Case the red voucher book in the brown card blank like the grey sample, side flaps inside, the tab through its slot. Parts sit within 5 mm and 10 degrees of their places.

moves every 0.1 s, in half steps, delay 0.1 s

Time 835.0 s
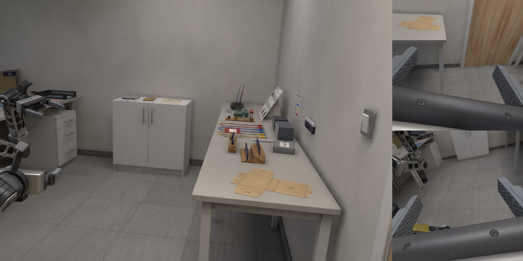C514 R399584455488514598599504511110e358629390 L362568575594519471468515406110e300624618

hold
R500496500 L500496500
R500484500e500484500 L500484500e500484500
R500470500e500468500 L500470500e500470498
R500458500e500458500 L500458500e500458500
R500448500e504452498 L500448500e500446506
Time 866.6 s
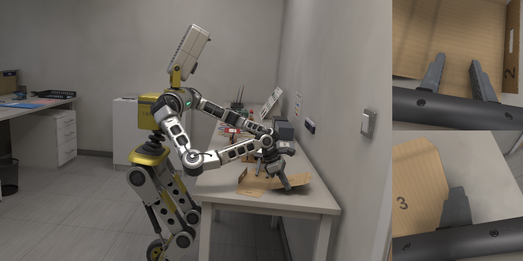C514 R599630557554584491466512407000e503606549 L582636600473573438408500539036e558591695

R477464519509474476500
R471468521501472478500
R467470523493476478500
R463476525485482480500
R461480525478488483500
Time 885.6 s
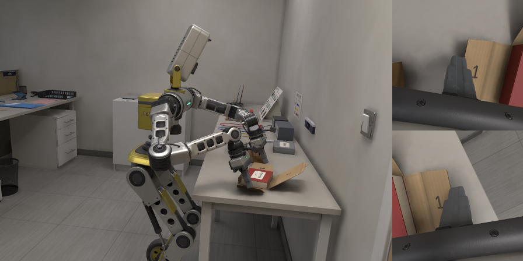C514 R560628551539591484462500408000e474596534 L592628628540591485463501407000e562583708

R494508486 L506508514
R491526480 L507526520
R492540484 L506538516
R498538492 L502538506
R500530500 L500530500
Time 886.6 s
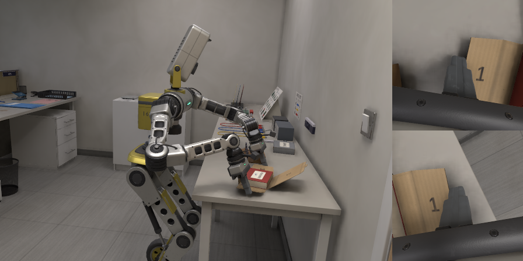C514 R560634549540591486462503407000e470596533 L593634630539591482463498407000e561587711

R511464524522500491500 L491464476476500509500
R513470532526500489500 L487470468474500509500
R515478540528500489500 L483476460472500511500
R519488547530500489500 L481486453472500513500
R519496547528500489500 L481498455474500511500
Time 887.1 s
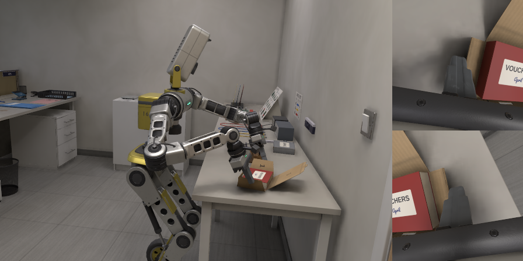C514 R563625559549587509464530412000e470597534 L589625620529587460464471411000e560589713

R511514528516500492500 L489514472482500506500
R504532506 L496532492
R500540496 L502540504
R498538496e490516510 L504538504
R498524498 L502524502
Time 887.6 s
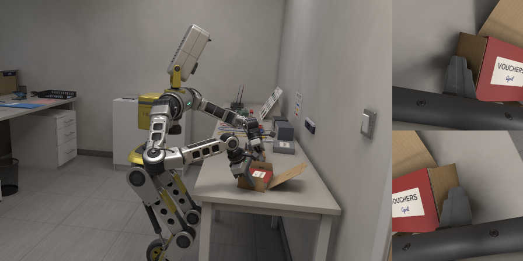C514 R565633562552584515465537414000e468602536 L587633617527584453465463414000e558594713

hold
hold
hold
hold
R504492506496486496500 L498492496504502494500
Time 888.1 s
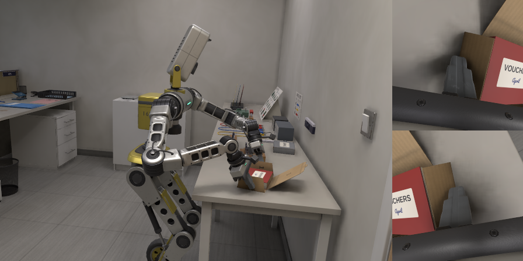C514 R565634562552584515465537414000e467602537 L587634617527584453465463414000e558595713

R508486510492472494500 L496484492508504486500
R508482512490466492500 L494480488510504482500
R510482514490466492500 L494482486510504482500
R510484518490468492500 L492482482510504482500
R509488520490468492500 L492486482510504482500
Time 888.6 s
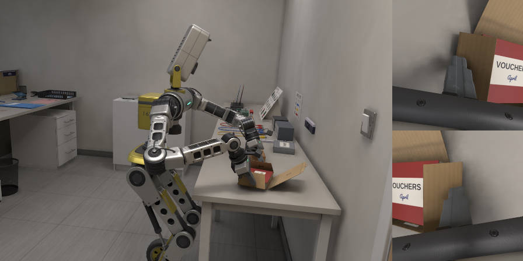C514 R567629565552582523494530405000e470600535 L586629614538583460458477412000e559591708

R511492524490466492500 L491490478510506484500
R511494524490468492500 L491492478510506484500
R511496524490468492500 L491496478510506484500
R511498526490468492500 L491500478510506484500
R511502524490468492500 L493502478508506484500
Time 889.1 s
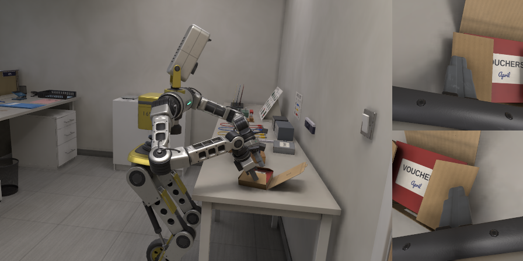C514 R570628572550581531526520406000e475601536 L584627608549580465450493414000e560588699

R509502522490468492500 L493504480508506484500
R507502520490468492500 L492504484508504486500
R508502518490466492500 L490502486506504486500
R508504518490466492500 L490502490504502488500
R507506520490468492500 L486502492500502490500
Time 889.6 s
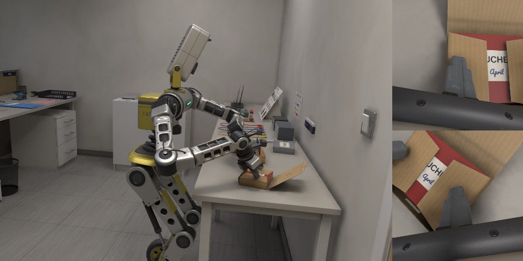C514 R572628578545580539556508417000e480602537 L581628604559575468447506415000e559587693

R508504518490468492500 L476502495496502490500
R506506516490468494500 L466500499492500492540e498506500
R504506510496466494500 L462502497488494494540e500498496
R500508506502466496500 L464502493484488494539e498492486
R500508504502480498500 L470504483486484492500e493488464
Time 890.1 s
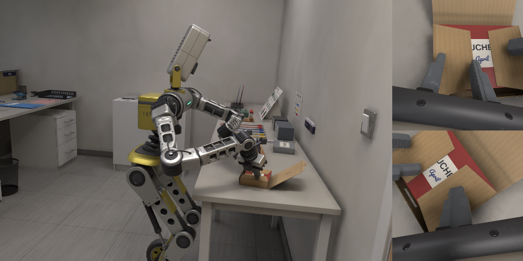C514 R573628581538580546577500436000e484602538 L574627603565567465449503414043e558588692

L477504475490484490500e489484450
L481502471494484492500e485482444
R500508502500500502500 L485502470496486494500e483478446
L489502472498492496500e485482458
L493504476e489486470
